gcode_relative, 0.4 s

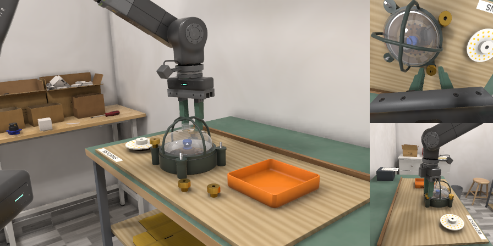R 558 221 84, 0 0 -100, -84 54 0, 31. Camera 616 -608 298, -9 97 -24, 100 8 -5

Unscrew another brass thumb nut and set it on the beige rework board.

G91 G1 X0.2 Y-0.1 Z-2.2 A-0.1 B0.3 C-7.7 S0.3
